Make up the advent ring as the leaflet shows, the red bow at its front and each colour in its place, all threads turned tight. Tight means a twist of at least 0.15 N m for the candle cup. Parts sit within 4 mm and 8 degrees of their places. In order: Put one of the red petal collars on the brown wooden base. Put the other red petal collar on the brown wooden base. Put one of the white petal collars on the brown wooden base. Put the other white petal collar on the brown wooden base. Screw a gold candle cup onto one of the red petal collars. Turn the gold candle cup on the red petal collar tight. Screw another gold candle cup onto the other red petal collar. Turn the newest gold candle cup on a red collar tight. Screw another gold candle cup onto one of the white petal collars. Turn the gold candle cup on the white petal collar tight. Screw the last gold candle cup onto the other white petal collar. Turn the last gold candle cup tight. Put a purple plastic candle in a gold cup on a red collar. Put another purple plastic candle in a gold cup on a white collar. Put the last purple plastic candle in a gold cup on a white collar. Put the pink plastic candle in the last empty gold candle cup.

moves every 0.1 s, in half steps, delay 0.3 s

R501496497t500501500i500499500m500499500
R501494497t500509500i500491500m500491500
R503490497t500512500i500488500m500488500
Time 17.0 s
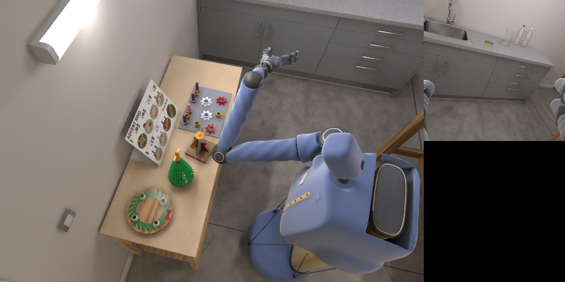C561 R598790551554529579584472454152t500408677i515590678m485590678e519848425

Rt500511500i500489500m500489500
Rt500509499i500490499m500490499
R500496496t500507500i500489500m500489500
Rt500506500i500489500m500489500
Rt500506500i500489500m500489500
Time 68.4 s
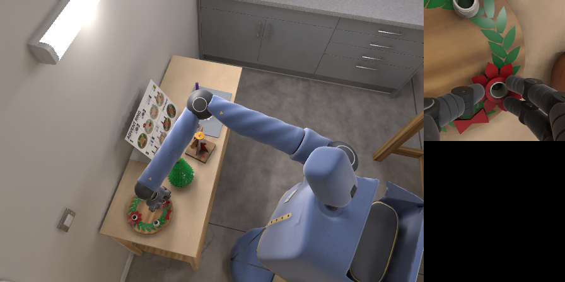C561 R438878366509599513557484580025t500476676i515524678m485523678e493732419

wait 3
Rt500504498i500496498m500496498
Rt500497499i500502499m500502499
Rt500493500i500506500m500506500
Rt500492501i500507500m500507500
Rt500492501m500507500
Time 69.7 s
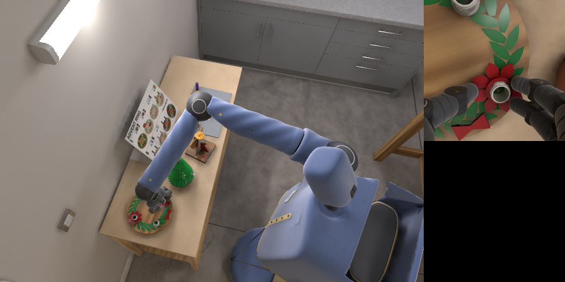C561 R438881366509599513557484580041t500467677i515531678m485531678e493733419

R492430503501500502500
R486410507
R480386516502500503500e518422502
R479374526503500505500i500499500
R482370537505500507500
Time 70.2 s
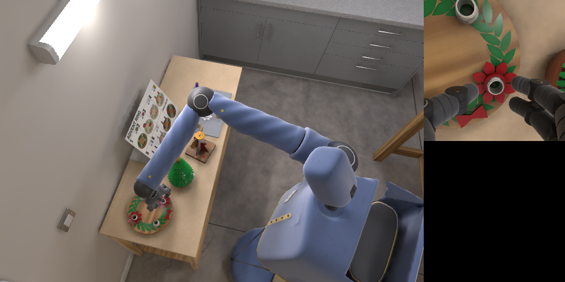C561 R436867367508599513557485580041t500468677i515531678m485531678e496724421

R486372546506502505500
R488378557506502505500
R491380565505502507500
R501386575505500507500e553426534
R506394583506500505500e557430536
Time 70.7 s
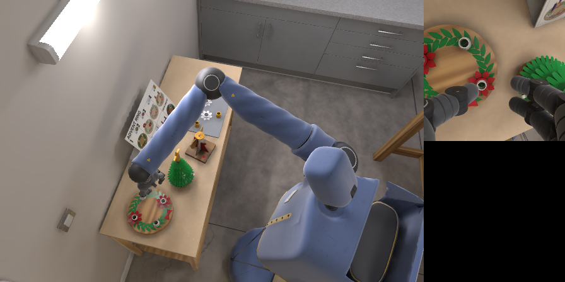C561 R431835378502598517559485579040t500468677i515530678m485531678e505701425

R510400592507502507500e561436543
R515410596506502508500e566446549
R521420605506502508500
R527428610506502508500
R534440615507502507500
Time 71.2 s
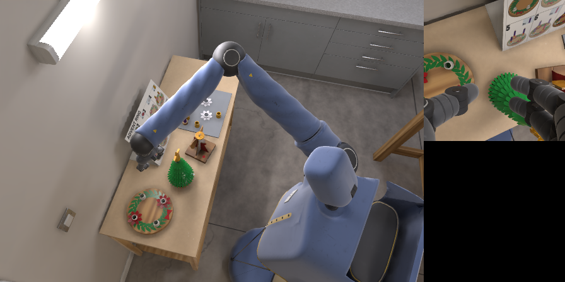C561 R433808401495597522561486578040t500468677i515530678m485531678e522682437

R537450620507500507500
R541464620507500507500e579484565
R545472622507502510500e583490567
R550486621507502510500e584500569
R552496622506502508500e582510570
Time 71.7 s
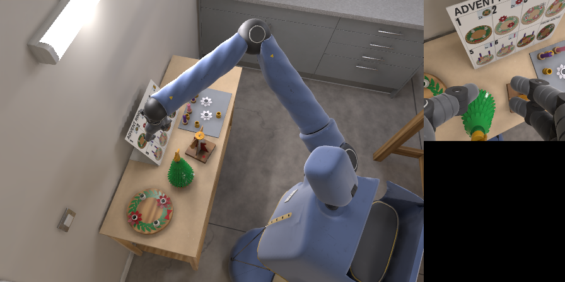C561 R441794433488596526562487577040t500468677i515530678m485531678e544674455

R554508621506502508500e582520570
R556518617507502510500e582528570
R560532614507500510500e582536570
R562542610506500508500e583542567
R563554602506502508500
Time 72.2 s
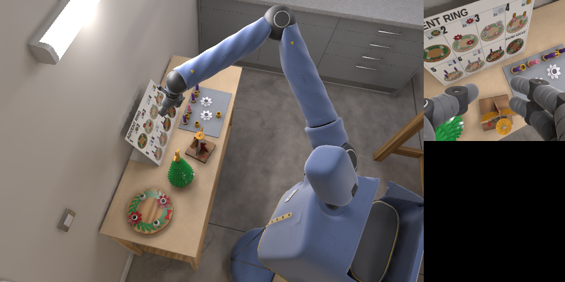C561 R454794466480593531564488576040t500468677i515530678m485531678e568676472

R563564595507502510500
R563576588507502510500
R563586581506500508500e569566554
R561596567506500508500e560568548
R560602558506502508500e555574545
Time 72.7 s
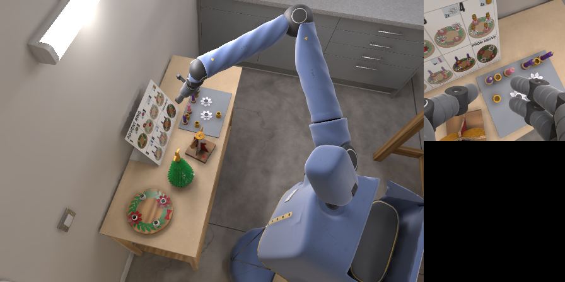C561 R470810494473589536566490574040t500468677i515530678m485531678e589688489

R556610546506502508500e551580542
R554616536506500508500e543584538
R551622525506500508500e536582534
R549622515506500508500e528584530
R543620502506500508500e520582525
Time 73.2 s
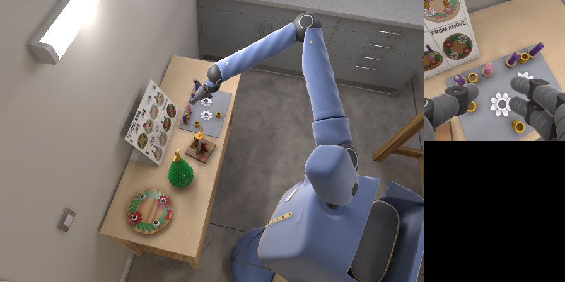C561 R485838509468586540567491574040t500468677i515530678m485531678e603706500

R535608495e514574520
R523582491503498505500e514572517
R516556491e523568516
R508526494e520548511
Re511522505
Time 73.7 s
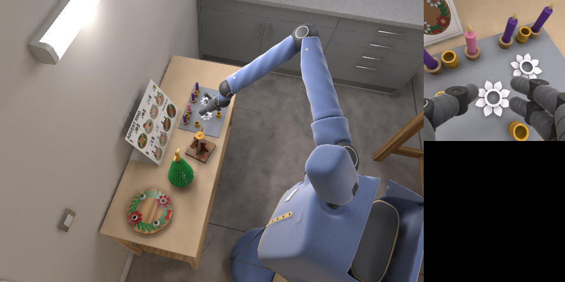C561 R495868511464583543568492573040t500468677i515530678m485531678e606725505

R499496496
hold
R498500497497500499500
R494508502490502485500e483516500
R487518506481502472500e458536500
